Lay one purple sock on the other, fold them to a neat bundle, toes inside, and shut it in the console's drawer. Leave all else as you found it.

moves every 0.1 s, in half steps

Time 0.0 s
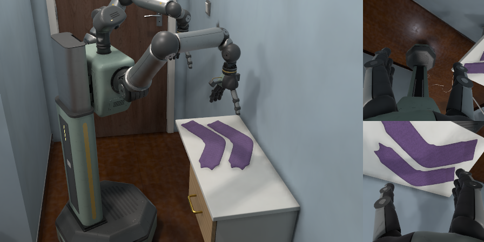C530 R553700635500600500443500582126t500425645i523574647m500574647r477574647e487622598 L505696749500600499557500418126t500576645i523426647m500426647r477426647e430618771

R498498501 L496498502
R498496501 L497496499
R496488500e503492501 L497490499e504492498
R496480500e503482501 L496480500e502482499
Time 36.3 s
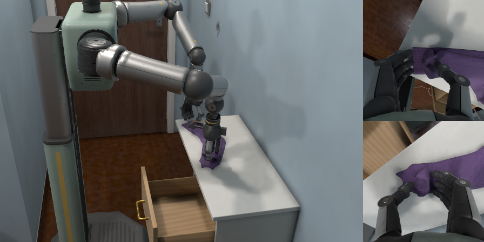C530 R536739598500600501527500596045t500468645i523529647m500531647r477529647e514633537 L519738672500600500565500424046t500533645i523468647m500470647r477469647e490621723

R492498488 L489498505
R493498490 L490498507
R495500489 L492498506
R495500489 L492498506
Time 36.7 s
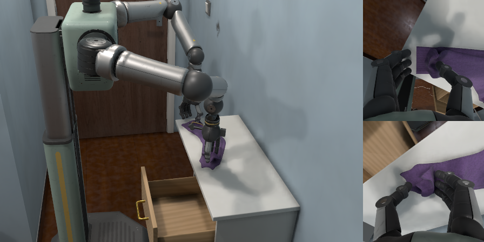C530 R535739596500600500527500596049t500466645i523532647m500532646r477532647e514633535 L518738673500600500566500424052t500536645i523466647m500466647r477466647e489621725

R494496492 L491496504
R497482497 L493482503e491504513
R500468504500498500500 L495462502499502498500e484496523
R504466529500492500500 L488444512494508496500e471474537
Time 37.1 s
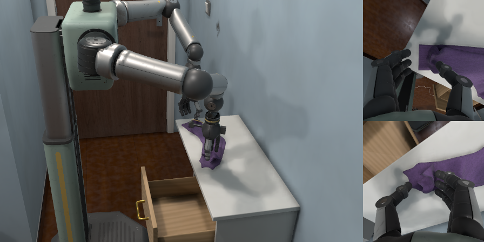C530 R535735596500600501526500597049t500466645i523532647m500532646r477532647e513630533 L517733674501600499564499424052t500536645i523466647m500466647r477466647e487621728

R510472555500484500500 L481436520490516492500
R513484571500480500500 L477440526486520489500
R513494576500478500500 L475452527484522490500
R515498577500478500500 L478462523485520491500
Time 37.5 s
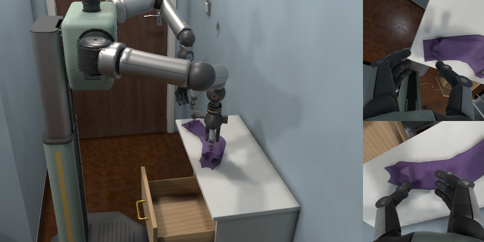C530 R538732611499600501511499599049t500466645i523532647m500532646r477532647e517629546 L512721680508599488552486416052t500536645i523466647m500466647r477466647e475614742

R514500575500478500500e509496586 L481470520486518493500
R513512567499478498500 L486480513491512495500
R511524559501482497500 L490488507495508498500
R508540536502490499500 L494494501
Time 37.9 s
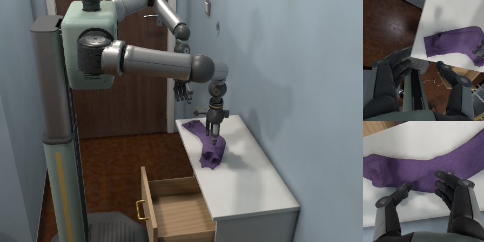C530 R541736626500600500496500600049t500466645i523532647m500532646r477532647e517630563 L510718682509598481544479413052t500536645i523466647m500466647r477466647e465613749

R503548512500496500500
R500538500
R497524499
R497510497502500499500
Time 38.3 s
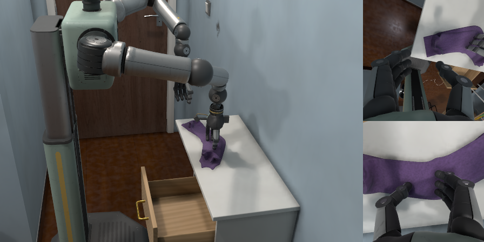C530 R542743627499600500495500600049t500466645i523532647m500532646r477532646e516635567 L510717682509598481544479413052t500536645i523466647m500466647r477466647e464613750

hold
Ri500501500
Rm500501501
hold
Rr500501501 L499498498
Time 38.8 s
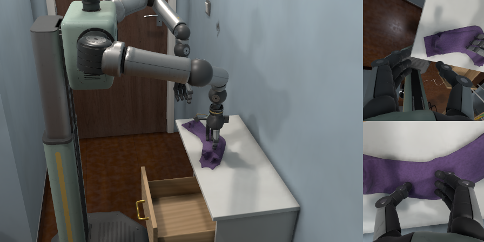C530 R542743627500600501495499600049t500466645i523532647m500532647r477532646e516635567 L510718682509598481544479413052t500536645i523466647m500466647r477466647e465613749

Rt500501500i500501500
hold
Rr500502501 L501498497
hold
Rm500502501
Ri500501500 L499498498
hold
R497506497
R497506499t500504500i500497500m500496500r500497500
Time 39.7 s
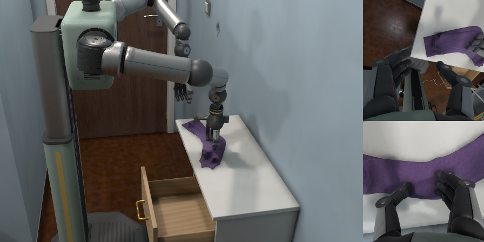C530 R542743626500600501495499600048t500466645i523532646m500532647r477532647e516635566 L510718682509598481544479413052t500536645i523466647m500466647r477466647e465613749

R496504502t500505500i500495500m500495500r500495500
R495504504m500494500r500495500
R497504503t500505500i500495500m500495500r500495500
R497504503t500505500i500496500m500495500r500495500
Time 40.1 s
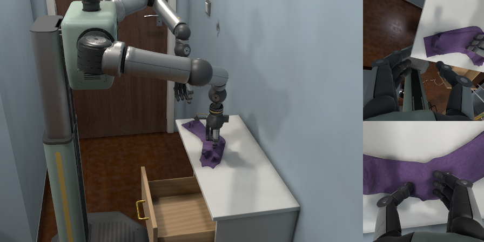C530 R542743628500600501495499600040t500469645i523527646m500527647r477527646e516635568 L510718682509598481544479413052t500536645i523466647m500466647r477466647e465613749

R496504502t500505500i500496500m500495500r500495500
R496504502t500505500i500496500m500495500r500496500
R497504503t500505500i500496500m500495500r500496500
R495504504t500505500i500496500m500495500r500496500
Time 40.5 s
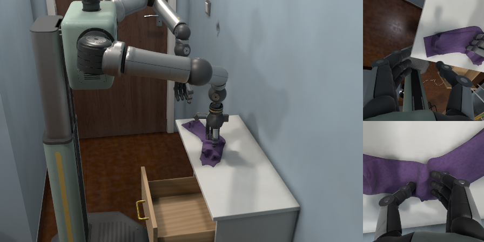C530 R542743629500600501495499600030t500474645i523522646m500521646r477522646e516635569 L510717682509598481544479413052t500536645i523466647m500466647r477466647e465613749

R495504504t500505500i500496500m500495500r500496500
R497504503t500505500i500496501m500495500r500496501
R497504503t500505500i500497501m500496500r500497501
R495504504t500505500i500496501m500496500r500497501
